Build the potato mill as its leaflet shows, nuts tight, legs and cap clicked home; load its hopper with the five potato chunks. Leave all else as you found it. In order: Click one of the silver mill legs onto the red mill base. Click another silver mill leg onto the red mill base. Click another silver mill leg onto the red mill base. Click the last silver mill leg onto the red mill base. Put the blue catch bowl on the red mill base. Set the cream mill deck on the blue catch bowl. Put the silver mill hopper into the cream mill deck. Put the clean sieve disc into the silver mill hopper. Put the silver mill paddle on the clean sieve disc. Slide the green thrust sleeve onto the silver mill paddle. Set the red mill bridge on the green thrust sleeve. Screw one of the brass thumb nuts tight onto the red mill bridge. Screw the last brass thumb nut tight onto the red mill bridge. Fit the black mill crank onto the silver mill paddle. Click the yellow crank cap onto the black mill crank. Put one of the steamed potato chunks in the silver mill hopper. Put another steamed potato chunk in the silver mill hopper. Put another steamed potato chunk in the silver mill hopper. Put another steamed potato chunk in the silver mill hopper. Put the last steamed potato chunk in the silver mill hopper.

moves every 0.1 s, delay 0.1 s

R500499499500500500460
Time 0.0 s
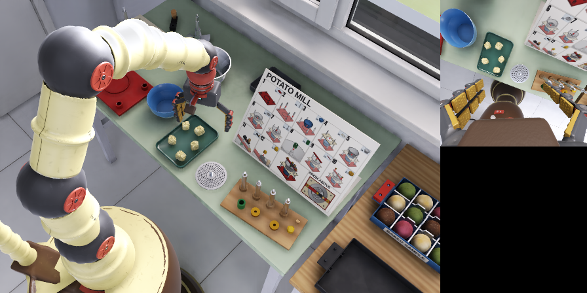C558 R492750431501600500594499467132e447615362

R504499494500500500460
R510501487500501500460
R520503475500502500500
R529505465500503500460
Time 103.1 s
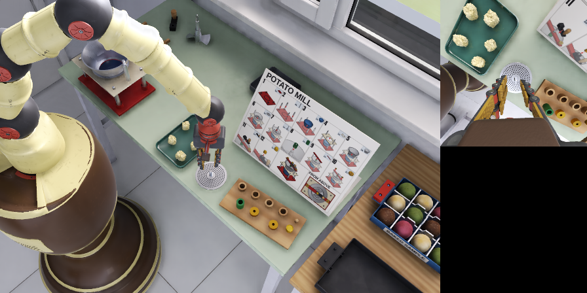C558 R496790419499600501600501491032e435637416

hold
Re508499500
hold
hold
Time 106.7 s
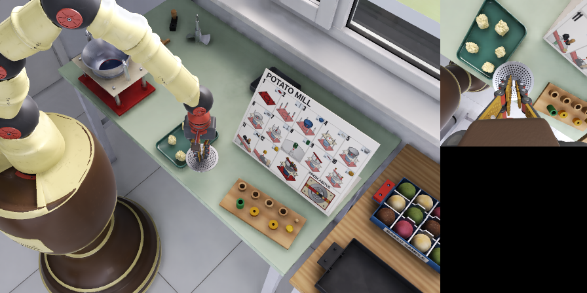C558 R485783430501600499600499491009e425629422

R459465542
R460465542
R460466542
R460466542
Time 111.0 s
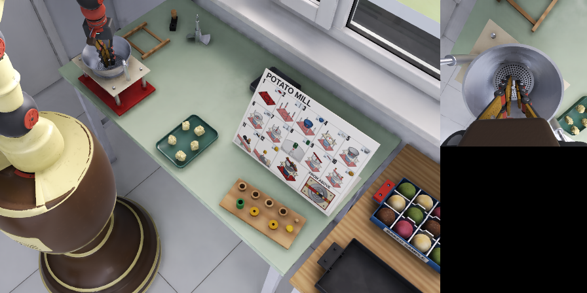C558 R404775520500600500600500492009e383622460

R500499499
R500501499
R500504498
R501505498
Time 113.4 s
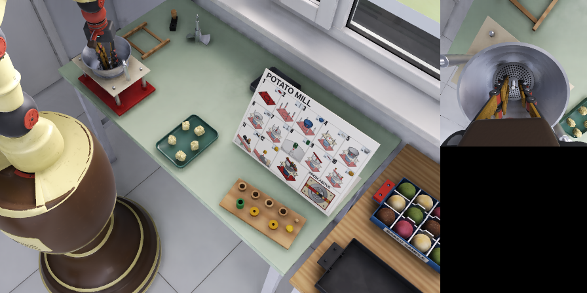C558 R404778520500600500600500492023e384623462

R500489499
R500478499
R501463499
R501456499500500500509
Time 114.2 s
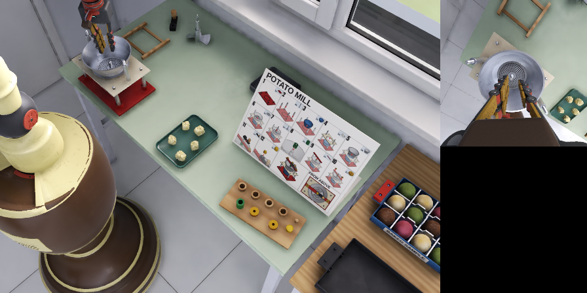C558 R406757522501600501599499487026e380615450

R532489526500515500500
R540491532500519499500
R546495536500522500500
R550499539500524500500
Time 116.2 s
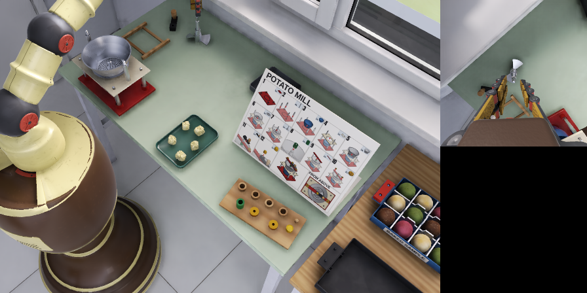C558 R483769582500600500518500402032e425671498

hold
hold
hold
hold
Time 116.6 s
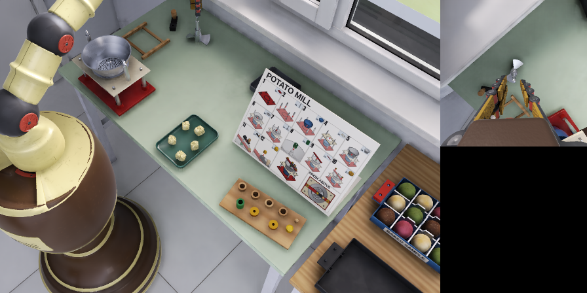C558 R483769583500600500518500402032e425671498

R497497499
hold
hold
hold
R499506498
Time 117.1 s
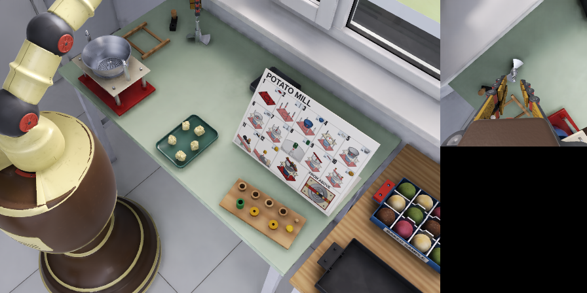C558 R482768583500600500518500402032e424671498

R499515498
R498524498
R499527498
R499529498
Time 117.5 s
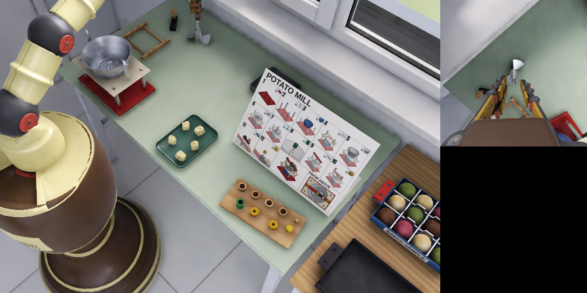C558 R482777583500600500518500402032e425675500

R499528498
R499523499
R498518498
R499509499
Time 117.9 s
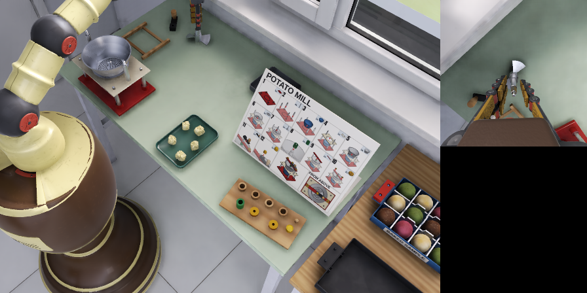C558 R482788582500600500518500402032e426680501

hold
hold
R498498498500500500474
hold
hold
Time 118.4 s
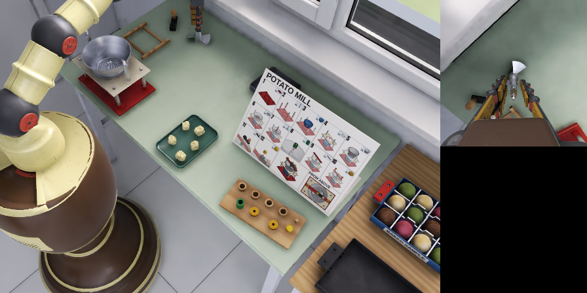C558 R482789582500600500518500402032e426680501

hold
hold
hold
hold
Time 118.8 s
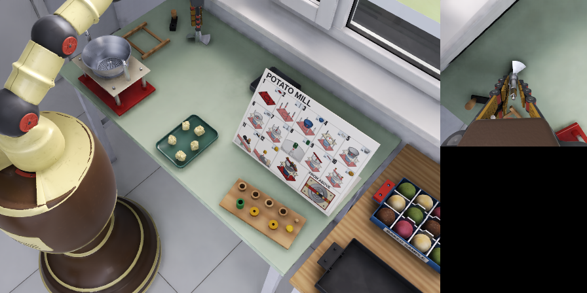C558 R482789582500600500518500402014e426680501

hold
hold
hold
hold
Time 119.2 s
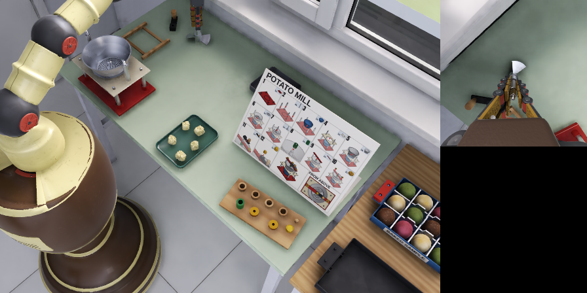C558 R482789582500600500518500402012e426680501

hold
R499487499
R498476499
R494464495
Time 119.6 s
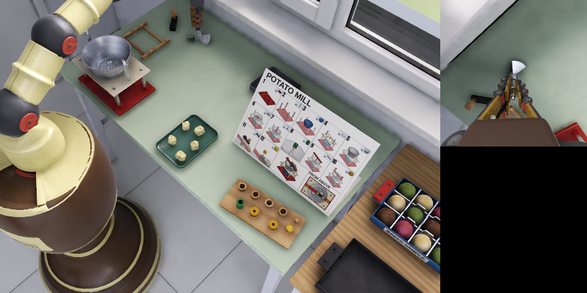C558 R482787582500600500518500402011e426678500

R485461488
R473460478
R463461471
R456462464
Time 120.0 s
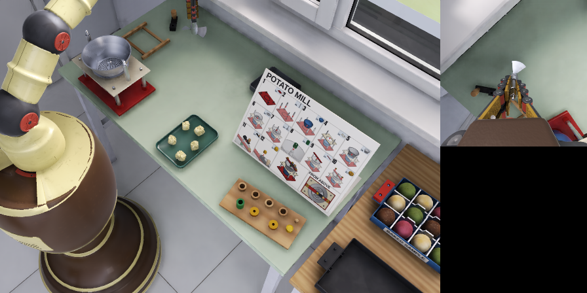C558 R475772577500600501518501402011e419659493

R454462462
R453461462
R453461462
R453461462
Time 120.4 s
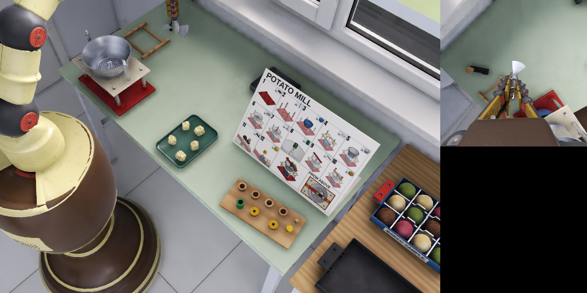C558 R457758562501600501518501402011e406637479

R453461461
R453461462
R453463461499499501500
R451470461
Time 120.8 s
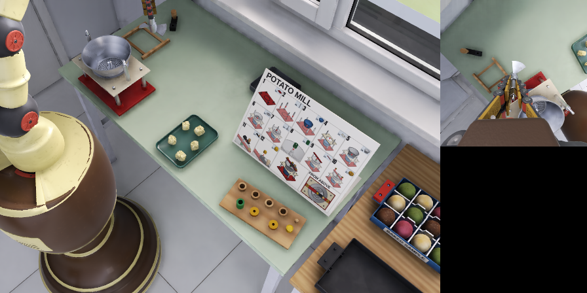C558 R438743547501600501518501402011e392621463

R451479460
R452490460
R454498462
R459507466
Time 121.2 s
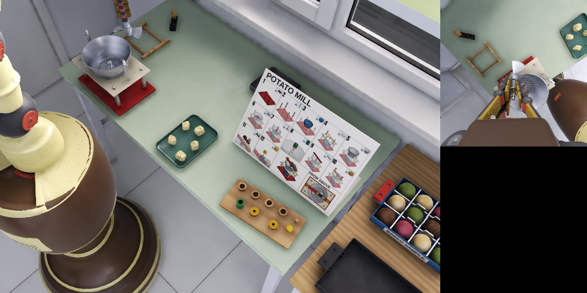C558 R418737531501600501519501402011e380613446

R465514471
R474523477
R482529483
R491528491
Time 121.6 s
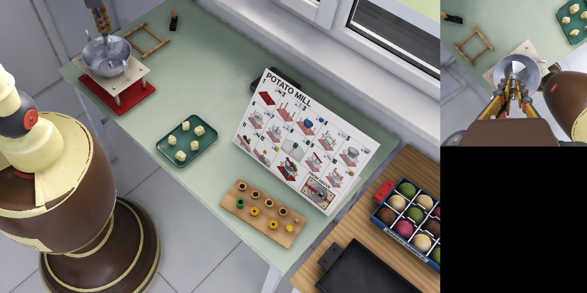C558 R405744521501600500519500402011e377612442

R497523496
R500512498
R501503498
hold
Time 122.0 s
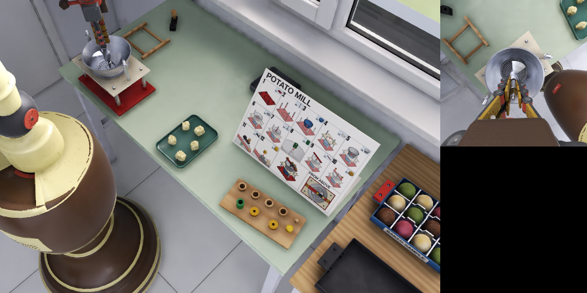C558 R403753520500600500519500402011e378614445

hold
hold
hold
R501499499
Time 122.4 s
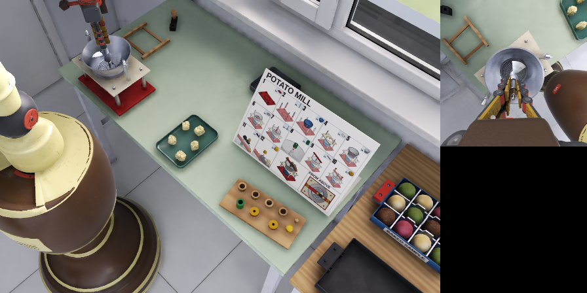C558 R403752520500600500519500402011e378614445

R502499499
R502499499
hold
hold
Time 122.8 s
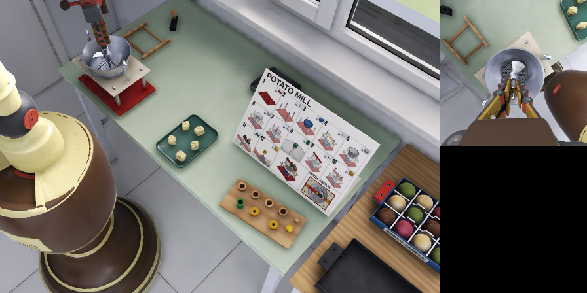C558 R404753520500600500519500402011e378614446

R501499498500499500500
R501500497
R501502497
R501503498
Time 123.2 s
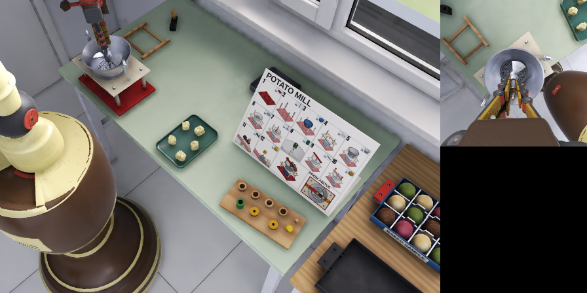C558 R404753520500600500520500402011e378614446

R501502499
hold
hold
hold
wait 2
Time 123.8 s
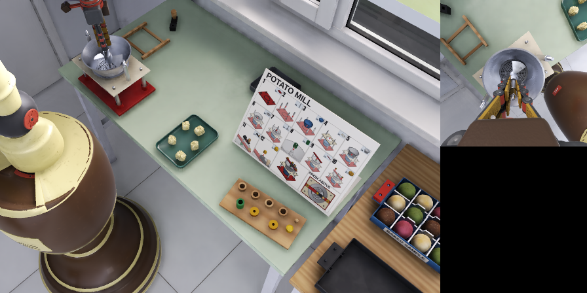C558 R404754520500600500520500402011e378615447

R500500499
R500502499
R500504498
R501504498
R501505498
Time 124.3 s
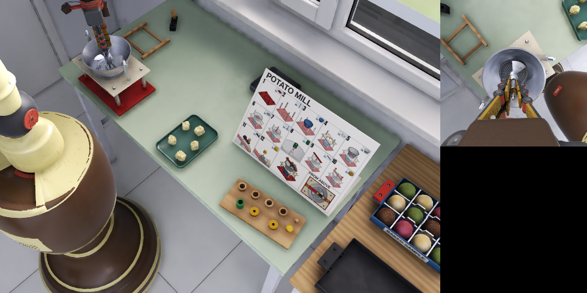C558 R404756520500600500520500402011e379615448

R500504499
R500504500
R500504500
R500504499
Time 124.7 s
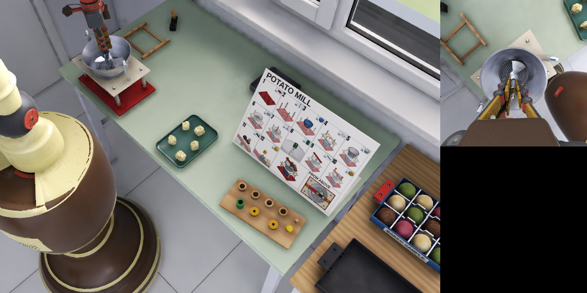C558 R404759520500600500520500402011e379616449

R500504499
R501504499
R501504499
R501504499
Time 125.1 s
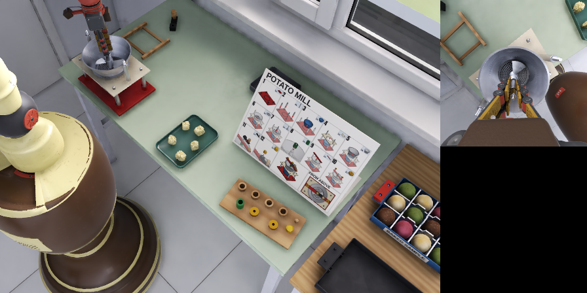C558 R404761520500600500520500402011e380617451

R500504498
R500502498
hold
hold
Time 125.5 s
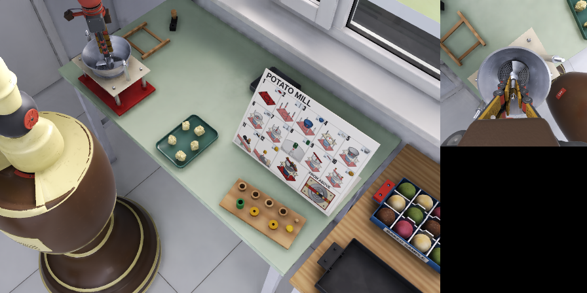C558 R404763520500600500520500402011e380617452

hold
R500499499500500500514
R500499499500500500512
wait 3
R501498498
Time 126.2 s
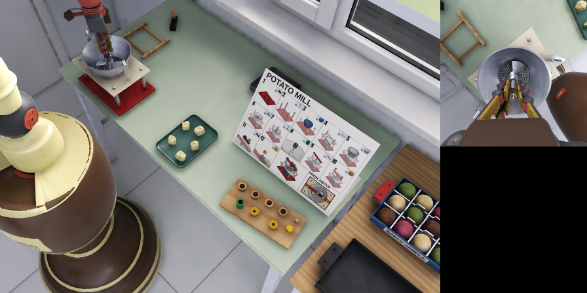C558 R403763520500600500520500402022e380618452

hold
hold
hold
R500489499
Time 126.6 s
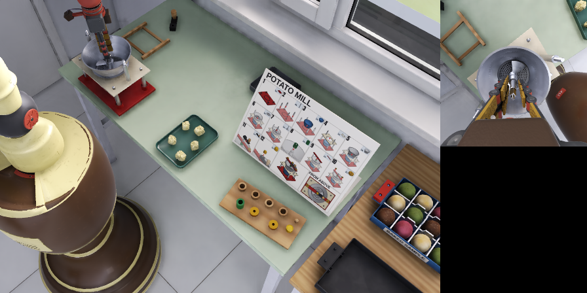C558 R404763520500600500520500402023e380617452

R500478499
R501463500
R501456499500500500518
R504457496
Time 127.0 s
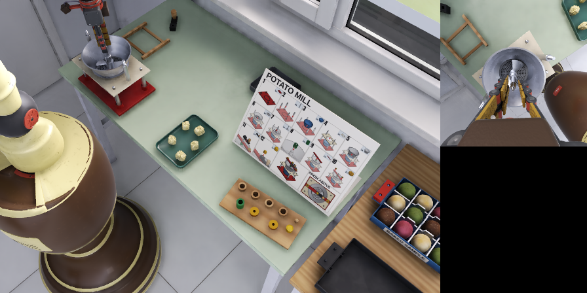C558 R404751520500600501520500402023e377613444

R508465491
R514478484
R520487478
R528494469
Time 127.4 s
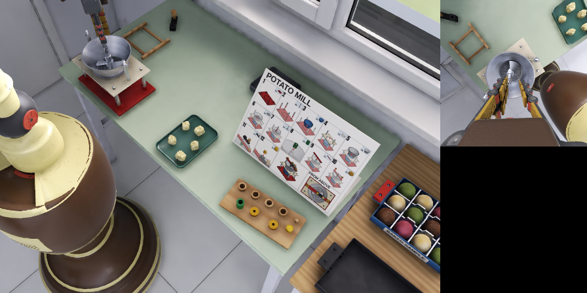C558 R408741514500600501520501402035e376610435

R535496462
R540502455
R543507451
R544512450
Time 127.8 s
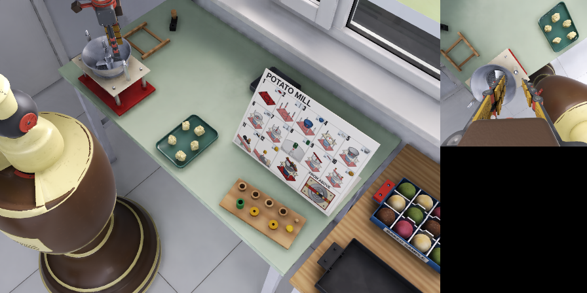C558 R423741498499600501520501402041e376610428

R544514451
R543516452
R543519452499500499500e519502503
R543521452e523504504
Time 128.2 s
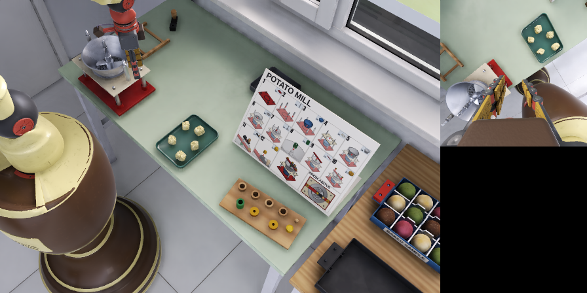C558 R441748478499600501520501402042e381610427

R543521452e526506504
R542521452e528508502
R542521452e532509501
R542522453e535511499
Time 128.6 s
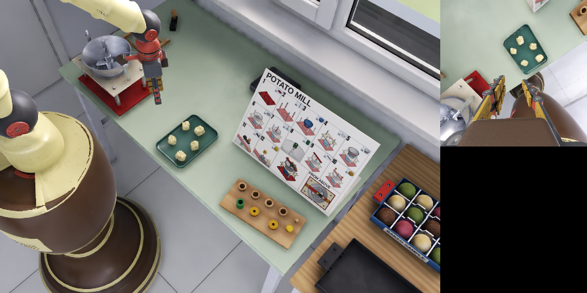C558 R458757459499600501520501402041e393613427

R542521453e537513497
R542521453e538514494
R542521453e540514491
R542521453
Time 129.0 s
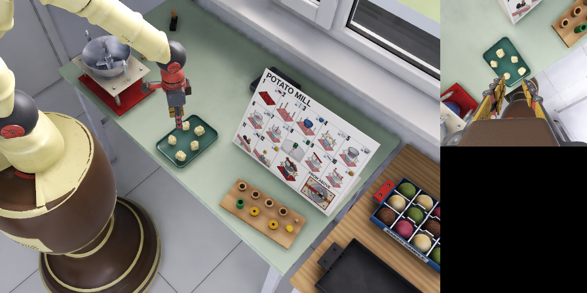C558 R475766440499600501520501402042e408618424

R542521453
R541521453
R541521453
R542520453
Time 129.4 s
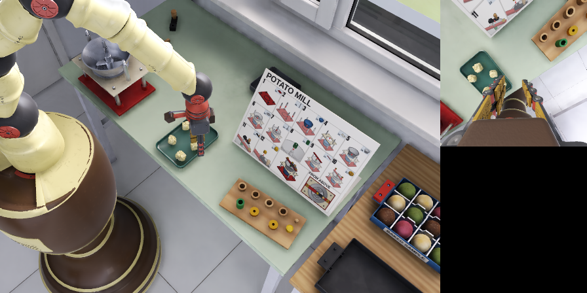C558 R491775421499600501520501402042e424626417

R542521453
R542521453
R542521454
R539519457
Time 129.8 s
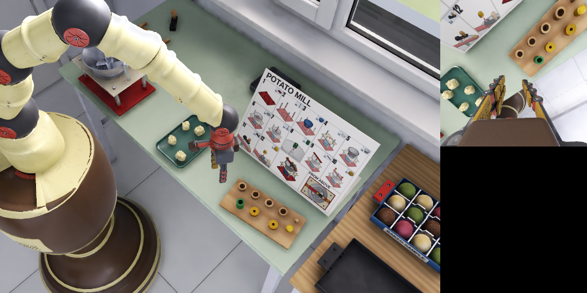C558 R508784402499600500520501402042e439637408

R533517462
R525512471500500498500
R517508481
R509503490
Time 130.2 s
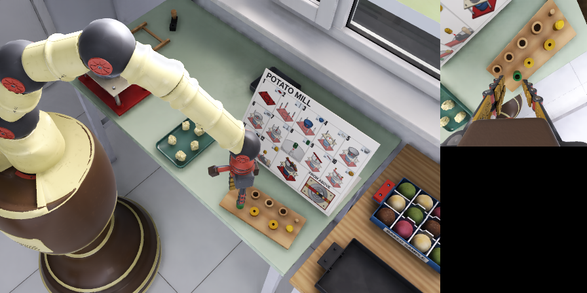C558 R519789390499600501520501402041e446645401

hold
hold
hold
hold
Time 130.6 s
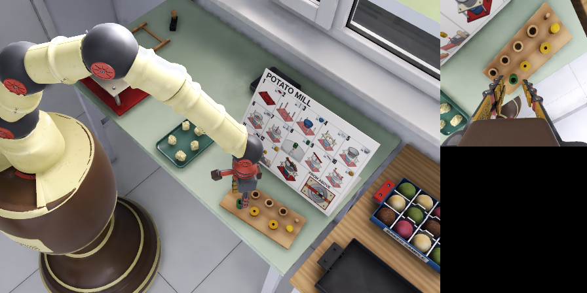C558 R520790389500600500520500402042e447646401

hold
hold
R498498500
hold
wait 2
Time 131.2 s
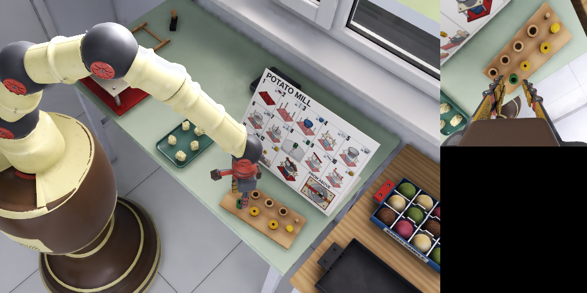C558 R520790389500600500520500402041e447646401

R498510499
R498521499
R497528500
R499524500
R499514500
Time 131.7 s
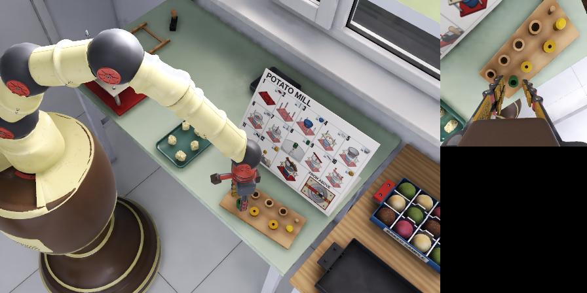C558 R519797389500600500520500402042e450650400

hold
R499498499
R498498500500500500474
hold
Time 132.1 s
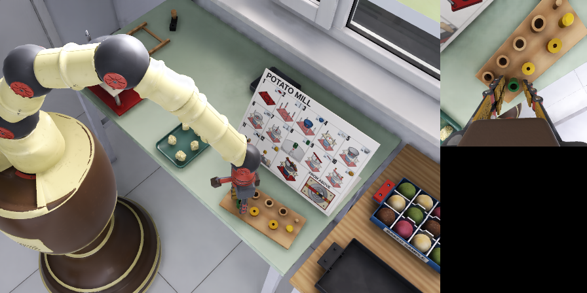C558 R519801389500600500520500402041e451653400

hold
hold
R499498499
hold
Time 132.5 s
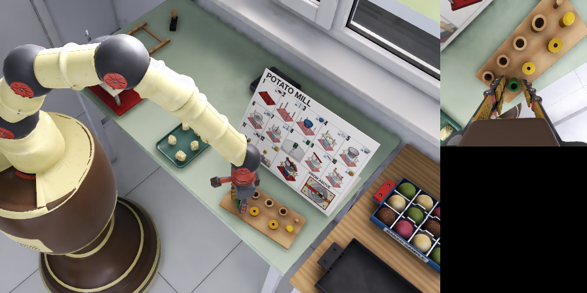C558 R519801389500600500520500402032e452653400

hold
hold
hold
hold
